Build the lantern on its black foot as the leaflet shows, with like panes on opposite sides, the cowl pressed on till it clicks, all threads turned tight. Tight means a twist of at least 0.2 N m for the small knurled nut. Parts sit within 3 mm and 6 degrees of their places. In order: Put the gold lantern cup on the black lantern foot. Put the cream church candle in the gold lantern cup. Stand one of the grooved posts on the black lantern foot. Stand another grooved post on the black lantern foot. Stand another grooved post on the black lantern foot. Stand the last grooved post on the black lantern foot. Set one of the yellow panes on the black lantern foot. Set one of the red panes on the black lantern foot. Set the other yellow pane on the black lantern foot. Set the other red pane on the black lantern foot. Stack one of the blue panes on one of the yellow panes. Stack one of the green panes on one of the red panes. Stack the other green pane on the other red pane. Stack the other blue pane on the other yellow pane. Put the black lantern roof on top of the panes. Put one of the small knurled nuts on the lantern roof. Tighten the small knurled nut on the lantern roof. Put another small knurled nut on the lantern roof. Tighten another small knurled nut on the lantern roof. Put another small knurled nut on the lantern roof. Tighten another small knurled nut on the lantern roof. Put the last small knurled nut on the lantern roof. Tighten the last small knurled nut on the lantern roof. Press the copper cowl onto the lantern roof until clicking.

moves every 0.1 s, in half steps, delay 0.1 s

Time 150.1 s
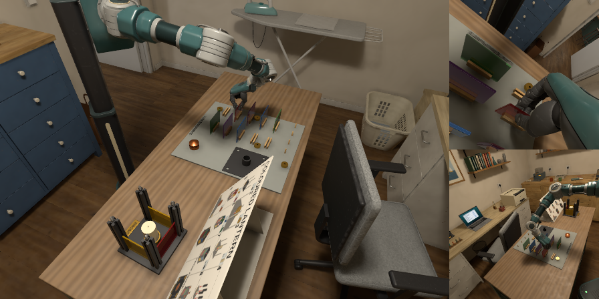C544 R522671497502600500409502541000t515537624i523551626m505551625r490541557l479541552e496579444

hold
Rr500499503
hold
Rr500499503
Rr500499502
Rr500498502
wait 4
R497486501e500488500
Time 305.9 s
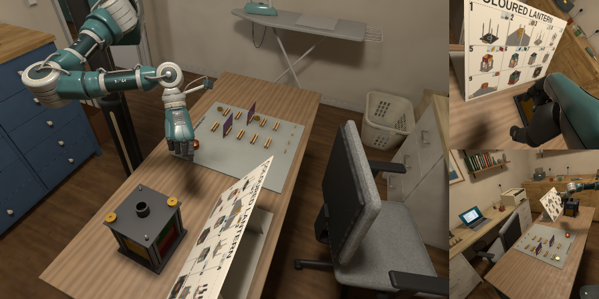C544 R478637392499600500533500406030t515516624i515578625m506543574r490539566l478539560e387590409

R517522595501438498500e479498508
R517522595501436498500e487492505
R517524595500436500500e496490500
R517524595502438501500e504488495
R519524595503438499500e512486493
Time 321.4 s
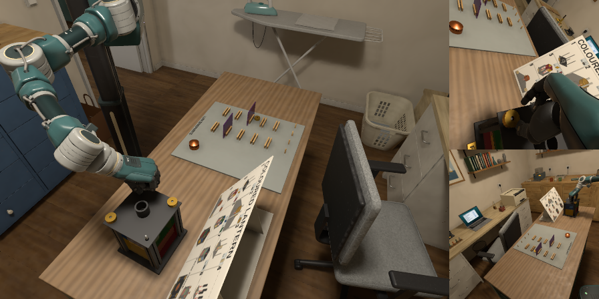C544 R450643362500600499592500540016t509526623i515571626m507543572r491533567l478539559e376579411

R492498536500494500500
R506498534500492500500
R517500528502492501500
R526500519502492501500
R529500509500492500500
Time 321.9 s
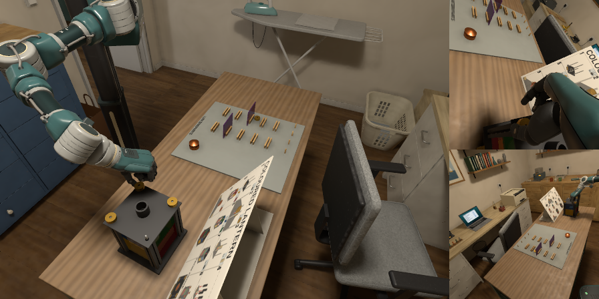C544 R448643369500600499589500545023t516519625i515571626m507543572r491533567l478539559e373578413

R529500499500492500500
R526500488500492500500
R519500478498492499500
R509500471498492499500
R495500473500492500500
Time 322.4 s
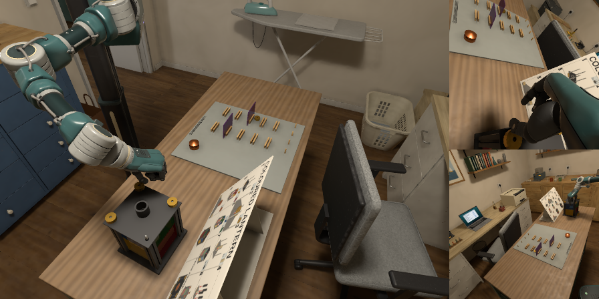C544 R455643368500600500586500551015t520527624i515571626m507543572r491533567l478539559e380579409

R484500479500494500500
R473500487500494500500
R467500495500492500500
R466500506498492499500
R468500516499492502500
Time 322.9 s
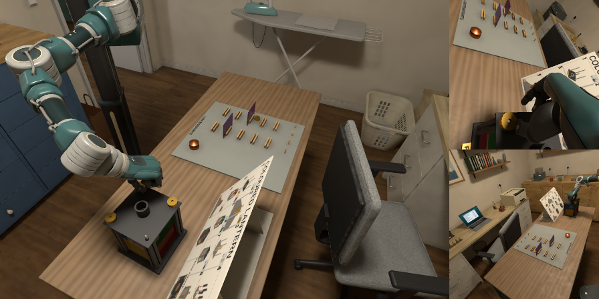C544 R451643363501600500582500558015t511527623i515571626m507543572r491533567l478539559e381580408

R474500525499494502500
R484498532500494500500
R497498534500492500500
R511498532500492500500
R521500526502492501500
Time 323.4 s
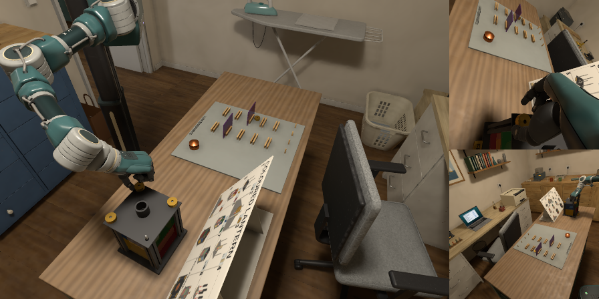C544 R446643368500600499578500562024t513518625i515571626m507543572r491533567l478539559e377579410

R526500515502492501500
R530500503500492500500
R529498494498492499500
R526500483498492499500
R518500476500492500500
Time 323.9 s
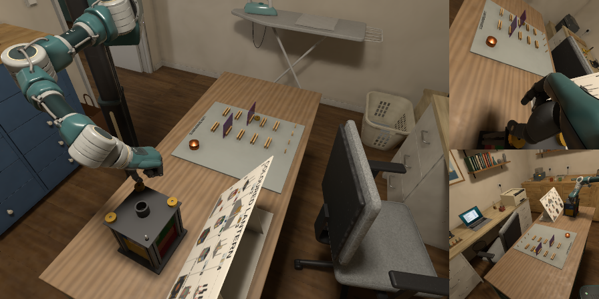C544 R452643371500600499574501568018t523524624i515571626m507543572r491533567l478539559e381579409

R502502472500492500500
R490502475500492500500
R477500482500492500500
R471498491500494500500
R466498501500494500500
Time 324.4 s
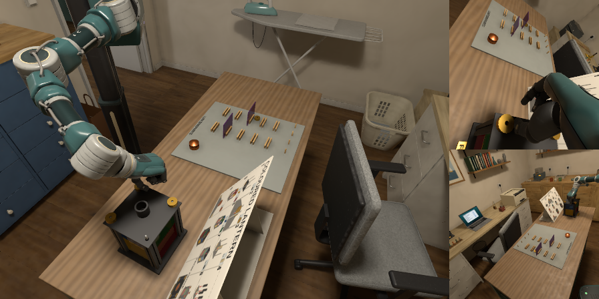C544 R453643364500600499568500573014t514528623i515571626m507543572r491533567l478539559e388579406

R466500510500492500500
R470500521500492500500
R477498529500494500500
R491498533500494500500
R504498533500492500500
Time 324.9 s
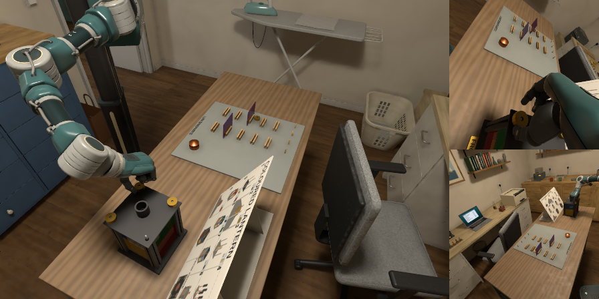C544 R446643366501600499564500577024t512518625i515571626m507543572r491533567l478539559e383579408

R516500527500492500500
R524500520500492500500
R530498512500492500500
R530498501500492500500
R529500490500492500500
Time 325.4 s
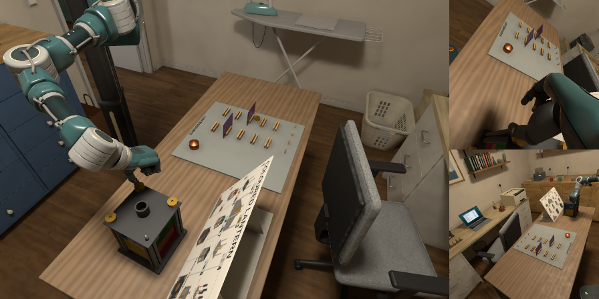C544 R448643372500600499559500581022t521520625i515571626m507543572r491533567l478539559e383579408

R525500481500492500500
R510502474500492500500
R496502471500492500500
R484500479498492499500
R476498486498492499500
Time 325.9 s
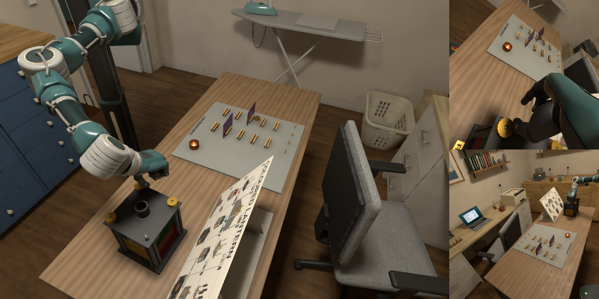C544 R453643367500600500553500585014t515528623i515571626m507543572r491533567l478539559e392579405

R469498496500492500500
R468498502500494500500
R474500499
R484500492
R495500493
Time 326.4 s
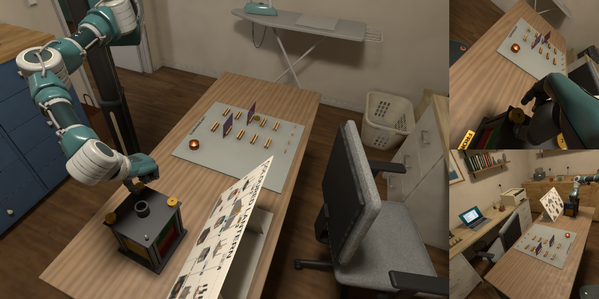C544 R447643364501600499548500588020t512521624i515571626m507543572r491533567l478539559e391579405

hold
hold
hold
hold
hold
R498498504
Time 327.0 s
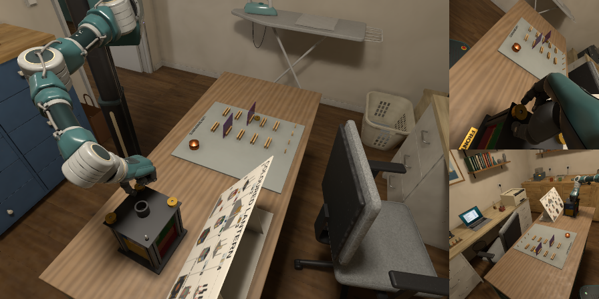C544 R446644363501600499548500588019t515523624i515571626m507543572r491533567l478539559e392579405

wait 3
R500498509
R503498512
R504498515
R504498515
R496498518
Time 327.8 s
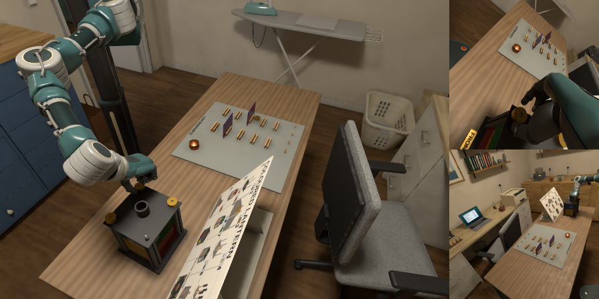C544 R446643364501600499548500588020t515522624i515571626m507543572r491533567l478539559e390579405

R489498523
R490498531
R499498535
R512498530
R522498524
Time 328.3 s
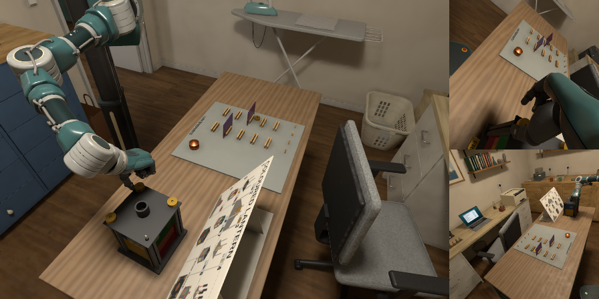C544 R444643370501600499548501588024t515518625i515571626m507543572r491533567l478539559e384579407

R529500514
R532500502
R531500491
R527500482500498500500
R517502475
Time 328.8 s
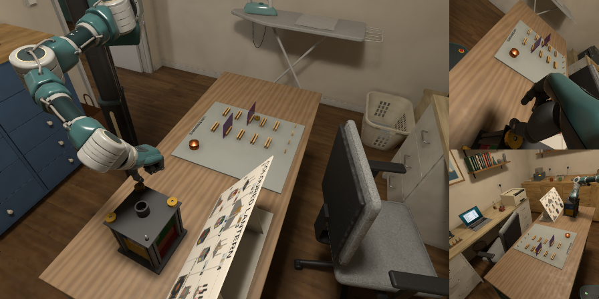C544 R450643372500600500548500588015t521527624i515571626m507543572r491533567l478539559e387579406

R504502473
R488500474
R479500479
R486500478
R494500480
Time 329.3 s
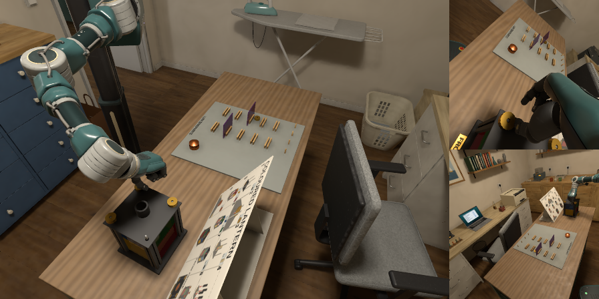C544 R451643365500600500547500588015t513527623i515571626m507543572r491533567l478539559e394579404

R482500491
R467500504
R470500508
hold
hold
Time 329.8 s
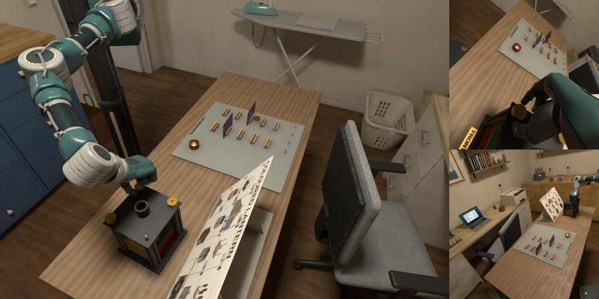C544 R446644363500600499547500588019t515523624i515571626m507543572r491533567l478539559e392579405

hold
hold
R500498504
R500498504500498500500t500504500i500493499m500500502r499507499
R500498504
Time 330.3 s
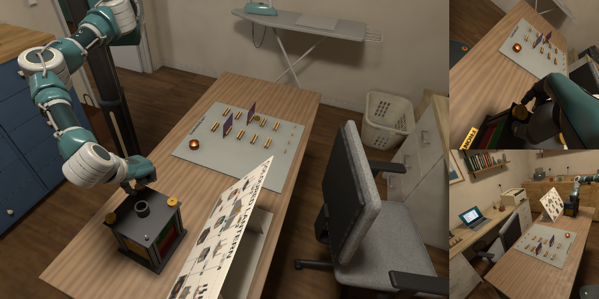C544 R446644363500600499547500588019t515523624i515571626m507543572r491533567l478539559e392579405

R500496504498498499500t500504500i500494500r500506499
R500496504t500504500i500501500
Rt500501500i500501500
Rt500506499i501492498m500500499r500500499
Rt501513496i502485496m500500497r500500497l501500497
Rt502519494i503479493
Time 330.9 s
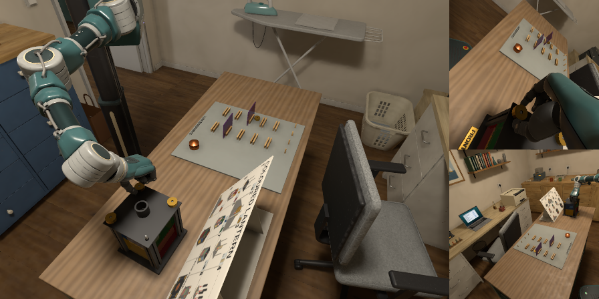C544 R446643363501600499546501589012t515528624i515566625m507543574r490540566l478539559e392579405

Ri503481494m500500497r500500497
Rt501519494i503481494m500500497r500500497l501501498
R500500504499504502500m500500497l501501498
R500500504499514502500m500500497r500500497l500500498
R498498504500524500500m500500497r500500497l500500498
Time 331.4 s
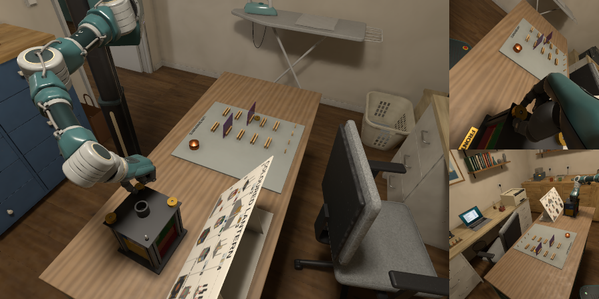C544 R446644363500600499547501588010t515529624i515564625m507543569r490540561l479540555e391579405

R499498502501534498500
R501500503500544500500t503519494m500500497r500501497l500501498e468498511
R501500503500552500500
R500498504498556499500
R500498504498556499500t504519494m500501498r499501499l500501499
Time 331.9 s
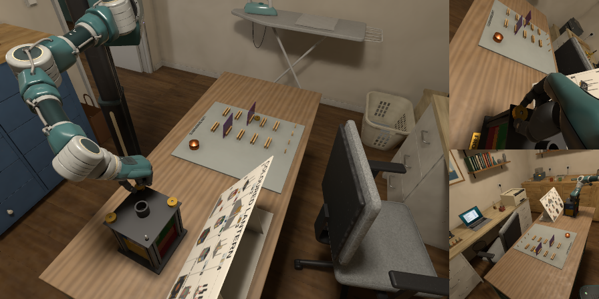C544 R446644363500600499574501567009t513529624i515563625m507543565r491541557l479541552e383578408

R498498504500556500500
R499498502500556500500
R500500504498556499500t505519494r500501499
R500498504498556499500
R498498504500550500500
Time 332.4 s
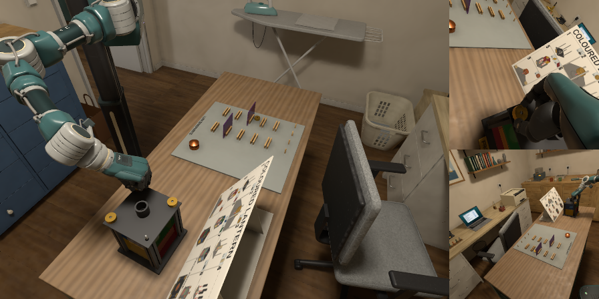C544 R445644363499600499598501521010t513529624i515563625m507544563r490542556l478542552e369576414

R498500504500536500500
R500500504498522499500
R500498504498514499500
R500498504500508500500t507519494r500501500
hold
